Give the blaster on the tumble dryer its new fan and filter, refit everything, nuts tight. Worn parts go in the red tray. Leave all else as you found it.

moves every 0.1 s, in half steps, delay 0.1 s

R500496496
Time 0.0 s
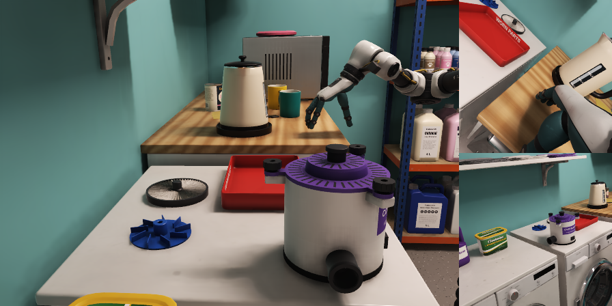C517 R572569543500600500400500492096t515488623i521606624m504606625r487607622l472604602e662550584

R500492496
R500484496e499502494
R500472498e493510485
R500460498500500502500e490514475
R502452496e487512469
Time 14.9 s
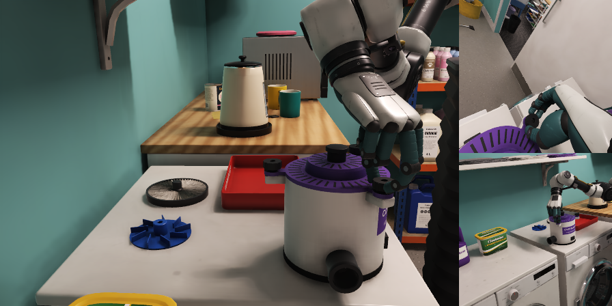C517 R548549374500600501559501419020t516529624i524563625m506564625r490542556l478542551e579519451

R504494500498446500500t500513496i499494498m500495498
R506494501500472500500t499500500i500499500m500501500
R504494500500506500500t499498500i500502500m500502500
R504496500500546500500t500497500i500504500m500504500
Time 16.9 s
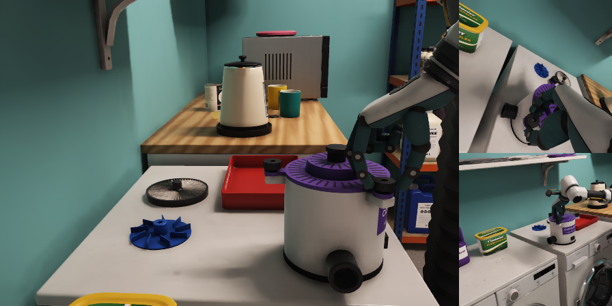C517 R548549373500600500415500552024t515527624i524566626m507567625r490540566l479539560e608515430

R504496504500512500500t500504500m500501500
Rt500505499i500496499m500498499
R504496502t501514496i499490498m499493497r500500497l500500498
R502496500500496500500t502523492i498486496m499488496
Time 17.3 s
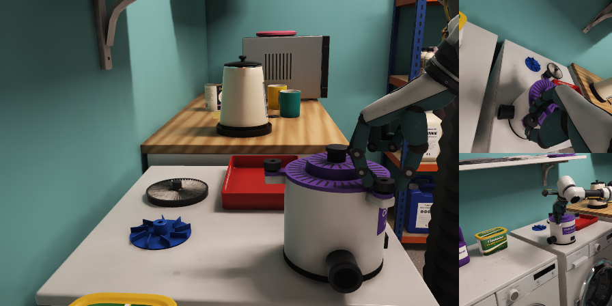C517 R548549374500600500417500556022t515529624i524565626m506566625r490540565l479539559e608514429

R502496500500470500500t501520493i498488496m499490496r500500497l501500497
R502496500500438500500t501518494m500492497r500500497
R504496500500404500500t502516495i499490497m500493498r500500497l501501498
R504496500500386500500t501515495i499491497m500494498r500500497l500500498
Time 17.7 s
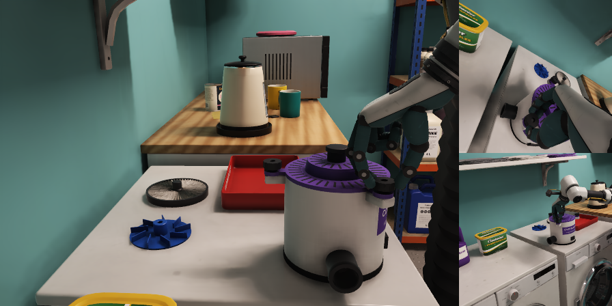C517 R548549374500600500403500525020t515529624i524564625m506565625r490540561l479540556e610522435

R504496500500378500500r500500497l500500498
R502496500500376500500t501514496l500500498
R502496500500374500500i498491498m500494498r500501497l500501498
R504496500500374502500t502514496i498492498l500501498
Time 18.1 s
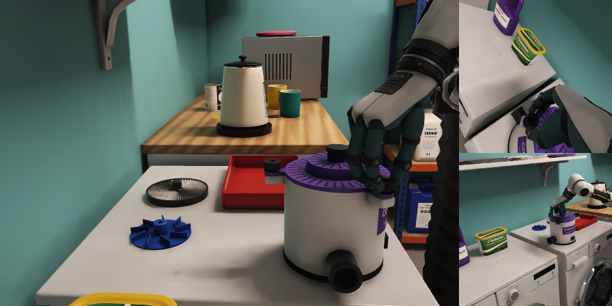C517 R548549374501600501416501446020t515529624i524564625m506564625r490540558l479540553e608533448

R504496500498374502500t502514496m501495498l500501498
R504496500498374500500r500501499
R504496500500372498500t501514496l500501499
R504496498500374498500r499502499
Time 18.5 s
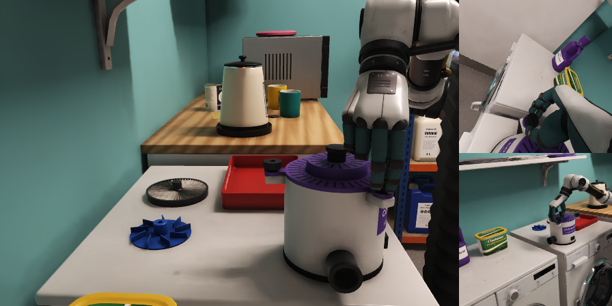C517 R548549374499600500482500402021t515529624i523564625m507565625r490541557l478541551e592532457

R506496501500374498500
R506496501500378498500
R506494501500388498500
R506494501498408498500t501511497i499494498m500497499
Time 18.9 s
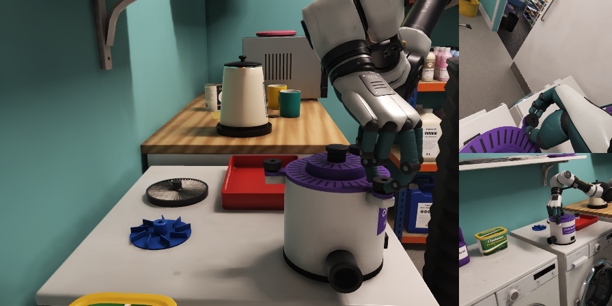C517 R548549374500600501558501419021t515528624i523564625m507564625r490543556l478542551e579519451

R506494501498442500500t500504500i500498500m500499500
R506496501498478500500t500499500i500501500m500501500
R506496503500524500500t500498500i500504500m500504500
R504496502500564500500t500496499i500506500m500506500
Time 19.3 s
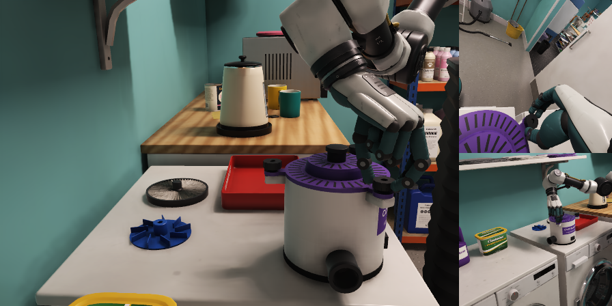C517 R548549373500600500573500432026t515525625i523565625m507566625r490543556l478542551e578515447

R502498502500596500500t500494499i500508500m500507500r500500503l500498504
R502498502500616502500i500505500r500499504l500499503
R504498500500624500500t500498500r500498507l501498505
R504496498500626500500r500499504l501500503
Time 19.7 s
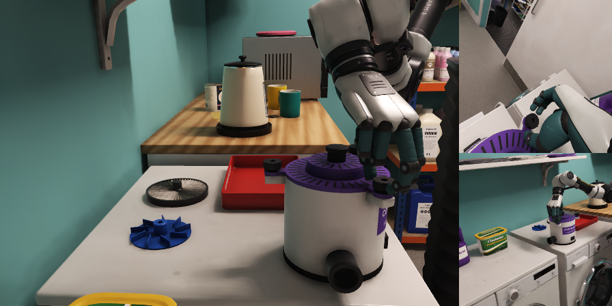C517 R548549374500600501512501401038t515520624i523573625m507573625r490541560l478540555e586529457

R502496498500624500500r500501503l500500503
R502496500500626502500r500500502l500500502
R504496500500626502500r500500502
R504498500502628502500l501500501
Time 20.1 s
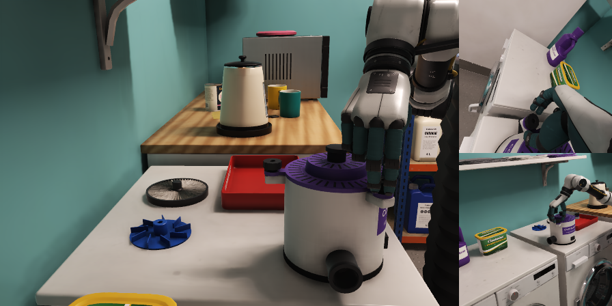C517 R548549374501600499435500424037t515520624i523573625m507573625r490541564l478540558e603534453

R502498500502626502500r500499501l501500501
R502496500502624502500t500504500i500495500m500496500r500499502l501499501
R502496500502626500500r500499501
R504496500502624500500t500504500i500495500m500496500
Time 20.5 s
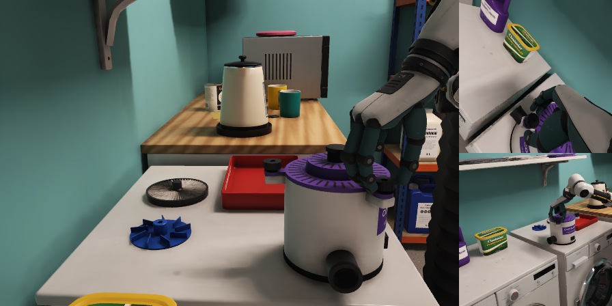C517 R548549373501600499400501496031t515523624i523569625m507570625r490540566l479539559e611527440

R502494500504612500500t500503500i500495500m500496500
R504494502502592502500t500503500i500495500m500496500
R502492504502556502500t500503501i500499500m500499501
Rt500503500m500501500
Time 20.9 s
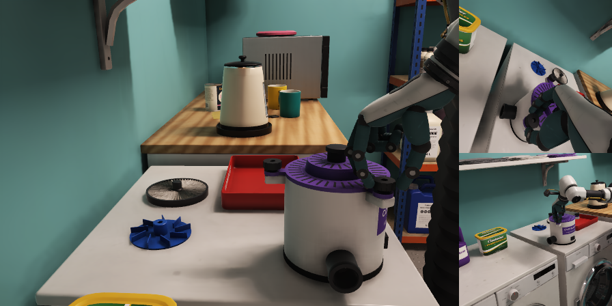C517 R548549373499600500416499555024t515527624i524565626m507567625r490540566l479539559e608515429

Rt500504500
R504496502500500500500t500504499i500496499m500497499
Rt500508498i499494499m499494499r500500497l500501498
Rt500506498m499496499l501500497
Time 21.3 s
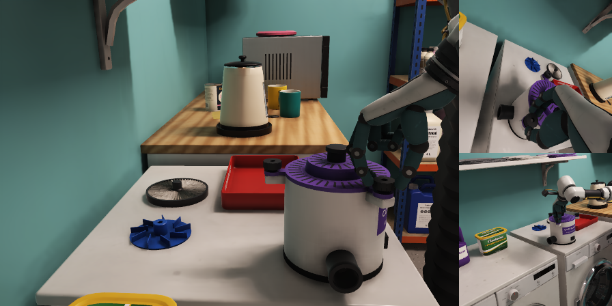C517 R548549374499600500418499557022t516528624i524565626m506565625r490540565l479539559e608514429

R504496500500484500500t500507498i499494499m500497499r500500497l501500497
R504498500500454500500t500509498m500497499r500500497l501500498
R504498500498420500500t500510497i500493498r500500497l500500498
R504498500498394500500t500510497i499493498m500496499r500500497l500500498
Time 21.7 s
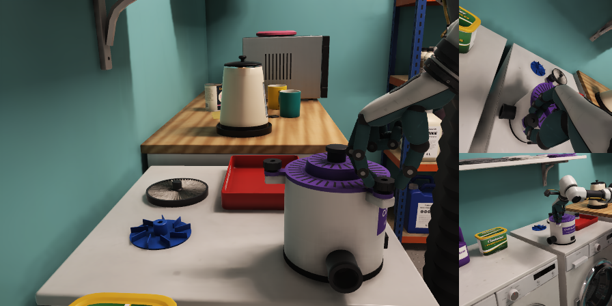C517 R548549374500600500406500533021t515528624i524565626m506565625r490540561l479539555e610520433

R504496500500380500500t501512497i499492498r500501497l500500498
R504496500500374500500t501513497m500495498l500501498
R504496500500374500500i499491498m500494498r500501498l500501498
R504496500500374500500r500501498
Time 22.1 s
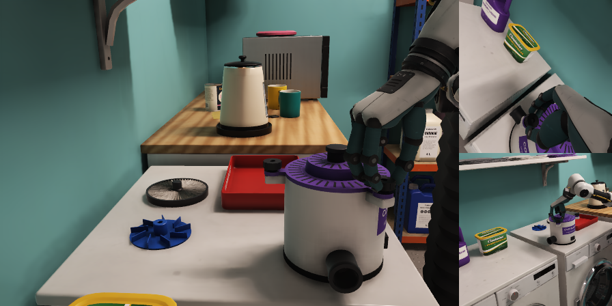C517 R548549374500600500411500455021t515529624i524564626m506565625r490541558l479540553e609532447

R504496500500376502500l500501499
R504498500500376500500t501509498i499494498m500497499r500501499l500501499
R504496500500372500500t501510497l500501499
R504496500500374498500t502512497i499493498m500496499r499501499l500501499
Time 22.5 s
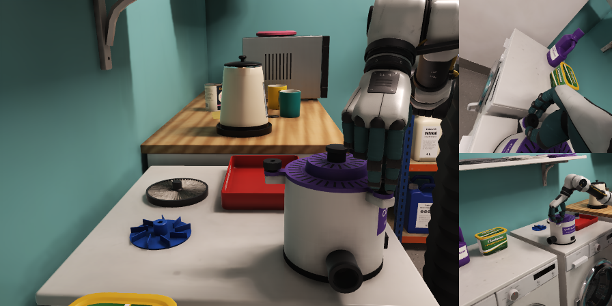C517 R548549374499600501472501404021t515528624i524564626m506564625r490542557l478541551e594533456

R504496500500372498500t502514496m500495498r499501499
R504496500500374498500
R506496501498382498500i498492498
R506496501498396498500
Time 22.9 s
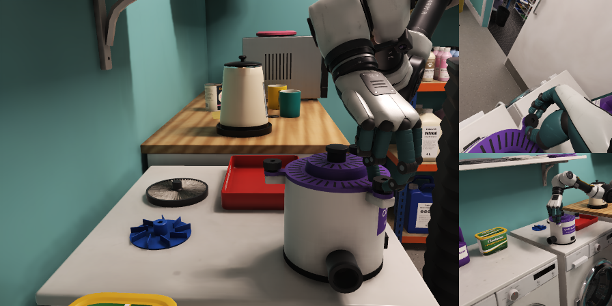C517 R548549374499600501551501414021t515528624i524564626m506564624r490543556l478542551e580521452

R506496501498424498500t500507498i499496499m500498499
R506496501500458500500t500501500i501500500m500500501
R504496502500502500500t500498500i501503500m500502500
R504496502500546502500t500497500i500505500m500505500
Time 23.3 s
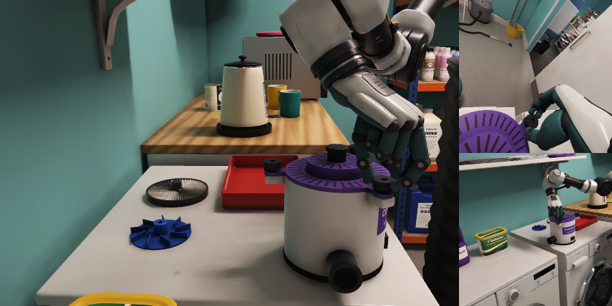C517 R548549373500600500576500435024t515525625i524564626m506564625r490543556l478542551e578514446

R502498502500582502500t500494500i500509500m500508500r500499502l500499501
R504498502500608500500r501497503l501497503
R504496502498620500500t500497500r500498506l500499504
R504496500498626500500r500499504l501499503
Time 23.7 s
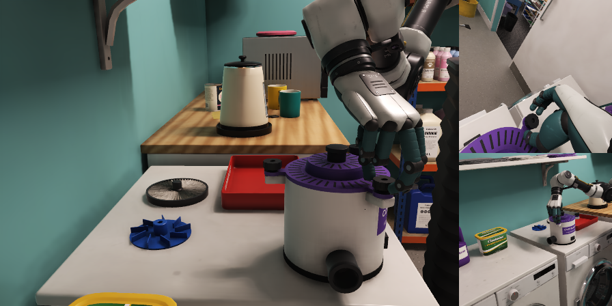C517 R548549374500600501522501403037t515520625i524573626m506572625r490540559l478540553e584527457

R504496498500626500500m500501500r500500503l501499505
R504496498500626500500r500500502l501499504
R502498500500626502500r500500502l500500504
R502498500502626502500r500500502l500500502
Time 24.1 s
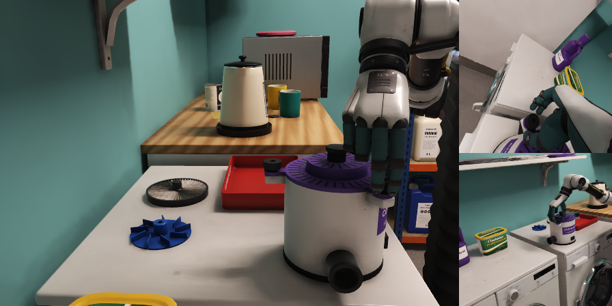C517 R548549374501600499443500418038t515520624i524573626m506573625r490540563l479539558e601534454

R502498500502626502500r500500502
R504496500502626500500r500500502
R504496500502624500500t500505500i499494500m500496500
R502496500502626500500
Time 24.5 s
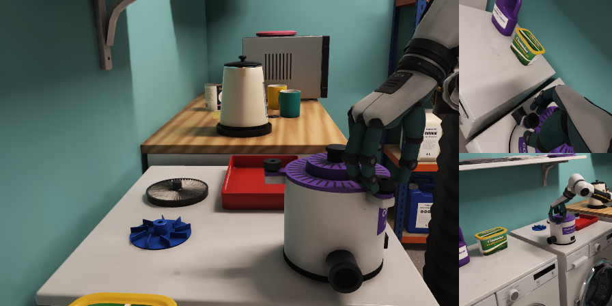C517 R548549374501600499401501486036t515521624i524572626m506572625r490540566l478539560e611529442

R502494500504618502500t500505500i500494500m500496500
R502494500504604502500t500505500i500494500m500495500
R504494502502574502500t500504500i500494500
R504494504500540500500t500504500i500499499m500495500
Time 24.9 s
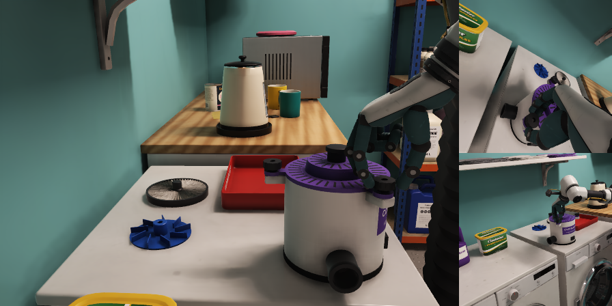C517 R548549373499600500414499552024t515527625i524565626m506567625r490540566l479539560e608515430

Rt500501500i500497499m500499500
Rt500506499i499494499m500498499r500500499l500500499
R504496502t501512497i499492498m500495498r500500497l501500497
R504496500500494500500t501515495i498490497m499494497
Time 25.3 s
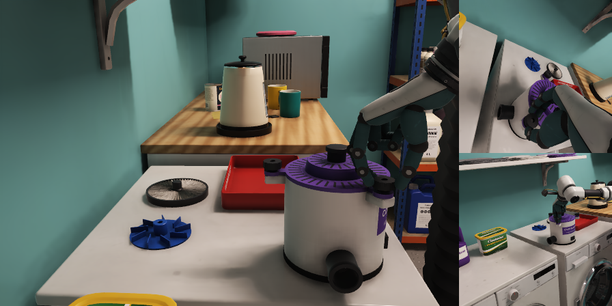C517 R548549374500600500418500557022t516528625i524564626m507566625r490540564l479539558e608514429

R504496500500468500500r500500497l501501497
R504496500500436500500t500515496i498490497m500494498r500500497l501501497
R504496502500406500500t500512497m500495499
R504496502500386500500t500511497i499491498m500496499r500500497l500500498
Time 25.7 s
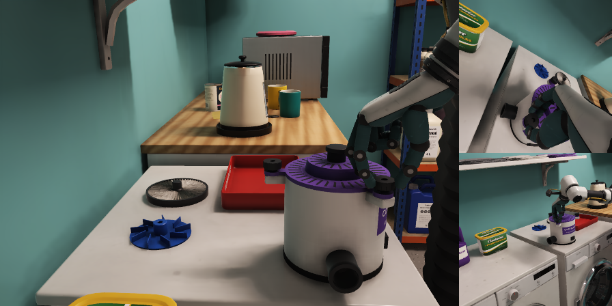C517 R548549374500600500403500525021t515529624i524564626m506565625r490540561l479540555e611522435

R504496502500376500500t501512497i499490498m500495499l500500498
R502496500500374500500t501514496i498489497m500494498r500501497l500500498
R502496500498374500500l500501498
R504496500498374500500
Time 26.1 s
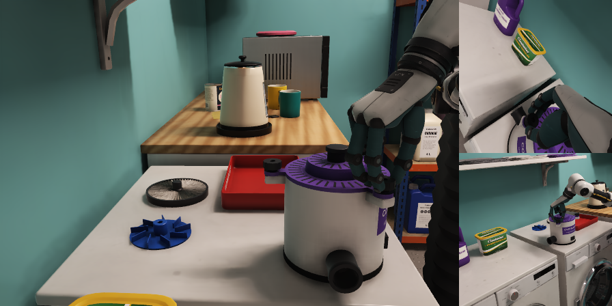C517 R548549374500600501416501446021t515529624i524564626m506565625r490541557l479540552e608533448

R504496500498374500500t501515496r500501499l500501499
R504496500500372500500l500501499
R504496500500374500500
R504496500500374498500r499501499
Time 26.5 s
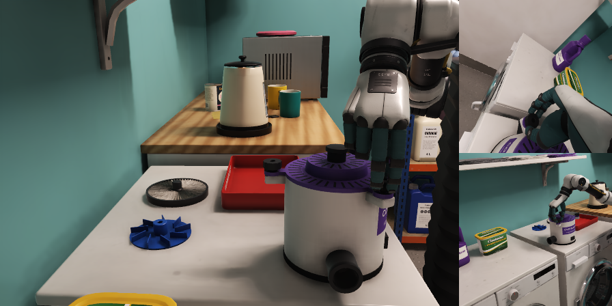C517 R548549374499600501483501401021t515528624i524563626m506565625r490541557l478541551e592532457

R504496500500374498500
R504496500500376498500
R504496500498390498500
R504494500498408498500t501512497i499493498m500496499r500501500
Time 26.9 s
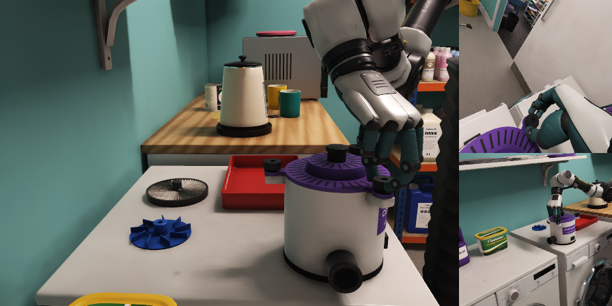C517 R548549374499600501558501419021t515528625i524563626m506564625r490542556l478542551e579520451

R504494500498442498500t500504499i500498499m500499499
R504496500500478500500t500499500i500501500m500501500r500499500
R504496500500524500500t500497500i500503500m500504500r500499500
R504496502500564502500t500496500i500505500m500506500
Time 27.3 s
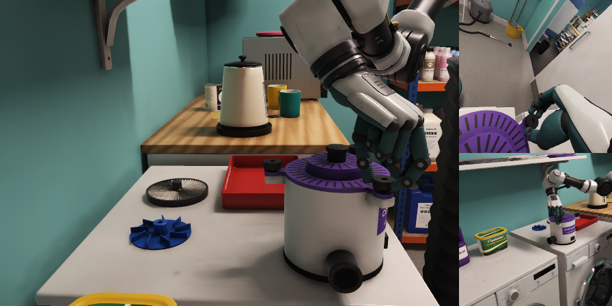C517 R548549373500600500573500432025t515525625i524564626m506566625r490542556l478542551e578515447

R504498504500596502500t500494500i500510500m500507501r500500503l500499504
R502498502500614500500i499508500r500499503l500499503
R504496500498624500500t500498500i499504500r500499507l501498506
R504496498498626500500l500500503
